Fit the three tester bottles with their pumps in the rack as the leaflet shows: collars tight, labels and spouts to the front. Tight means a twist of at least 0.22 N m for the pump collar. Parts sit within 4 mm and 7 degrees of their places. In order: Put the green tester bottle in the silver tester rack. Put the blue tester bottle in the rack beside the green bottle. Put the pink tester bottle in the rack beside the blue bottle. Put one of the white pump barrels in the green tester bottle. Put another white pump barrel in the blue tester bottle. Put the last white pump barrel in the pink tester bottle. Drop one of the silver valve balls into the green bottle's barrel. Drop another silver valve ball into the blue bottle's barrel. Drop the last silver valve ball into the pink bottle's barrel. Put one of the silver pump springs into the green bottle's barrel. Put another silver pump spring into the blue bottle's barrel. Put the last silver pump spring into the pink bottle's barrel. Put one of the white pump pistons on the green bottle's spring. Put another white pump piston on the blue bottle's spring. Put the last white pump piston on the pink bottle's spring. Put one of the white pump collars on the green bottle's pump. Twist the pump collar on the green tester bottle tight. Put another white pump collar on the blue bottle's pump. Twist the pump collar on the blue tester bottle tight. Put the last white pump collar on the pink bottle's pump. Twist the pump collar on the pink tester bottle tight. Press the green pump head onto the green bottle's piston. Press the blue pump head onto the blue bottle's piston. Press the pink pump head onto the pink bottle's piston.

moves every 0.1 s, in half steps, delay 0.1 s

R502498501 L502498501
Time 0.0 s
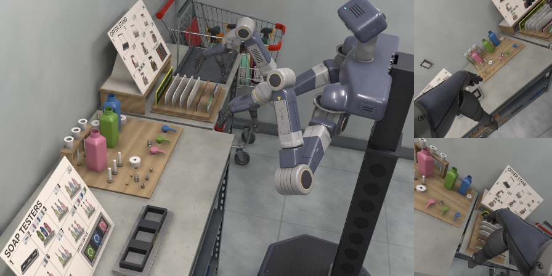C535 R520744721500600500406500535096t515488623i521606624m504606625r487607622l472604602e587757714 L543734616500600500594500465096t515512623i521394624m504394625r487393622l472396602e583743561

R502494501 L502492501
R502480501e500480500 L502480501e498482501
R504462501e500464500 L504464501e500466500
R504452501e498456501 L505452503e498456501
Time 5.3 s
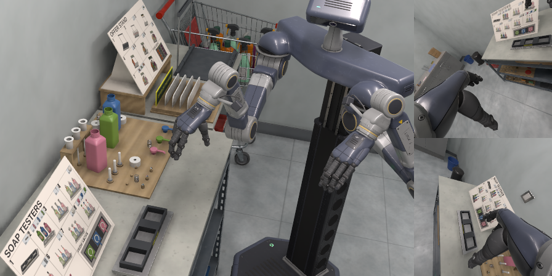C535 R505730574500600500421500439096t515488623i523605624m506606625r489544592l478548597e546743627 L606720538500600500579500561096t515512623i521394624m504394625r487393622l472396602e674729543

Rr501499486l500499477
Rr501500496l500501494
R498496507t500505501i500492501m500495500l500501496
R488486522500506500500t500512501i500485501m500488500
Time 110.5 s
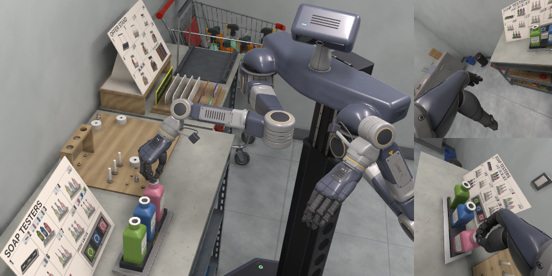C535 R476766583499600501422500438003t515536624i524554626m507553625r490542559l478540554e568713581 L590720503500600500579500561096t515512623i521394624m504394625r487393622l472396602e657730507

Rt500496500i500504500m500505500
Rt500493500i500511500m500510500r500500502l500500501
Rt500494500m500510500l501499503
Rl501499504
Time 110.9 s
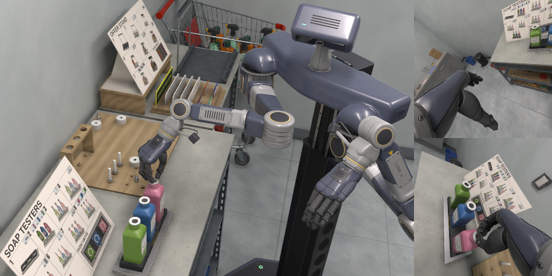C535 R476766583500600501422500437013t515531624i524559626m507559625r490542559l478540554e568713581 L590720503500600500579500561096t515512623i521394624m504394625r487393622l472396602e657730507

Ri500502499r500500502l501499504
Rt500501500i500500499m499500500r500500502l500500502
R500488508t500497500i500503500m500503500r500500502l500500502e498486501
R499470517500504500500m500503500r500500502
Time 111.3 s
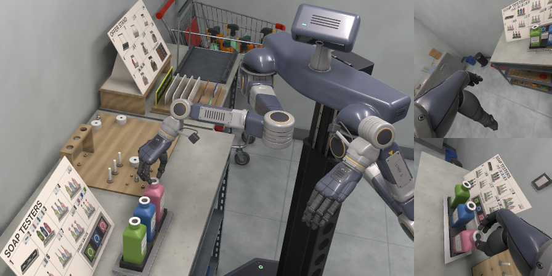C535 R476766583500600501422500437023t515528624i524565625m506566625r490541562l479539558e568713581 L590720503500600500579500561096t515512623i521394624m504394625r487393622l472396602e657730507

R495468545500510500500r500500502
R492482578499514498500
R488498601499522498500r500499501e458490498
R486510615500528500500r500499501e451496498
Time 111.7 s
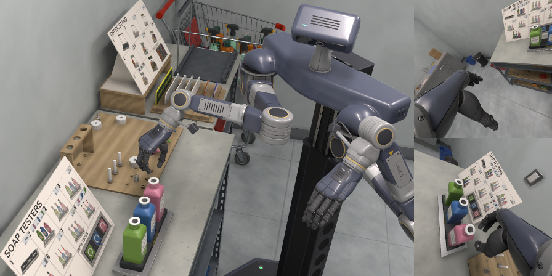C535 R475761592500600500418500443029t515525624i524568626m506569625r490541565l478539560e565709581 L590720503500600501579500561096t515512623i521394624m504394625r487393622l472396602e657730507

R487518619500534500500e444508500
R488524620500538500500e438514502
R487526619500540500500e436516502
R487528619500542500500e431518506
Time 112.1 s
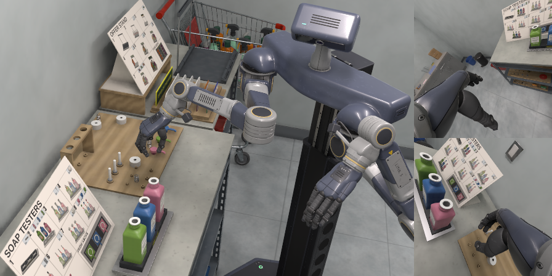C535 R472764618500600500406500465029t515525624i524568626m506569625r490541565l478539560e552710580 L590720503500600500579500561096t515512623i521394624m504394625r487393622l472396602e657730508

R487532619500542500500e422522512
R486534617502542499500e422524519
R488536616502544499500e422526527
R488538616500542500500e418530533
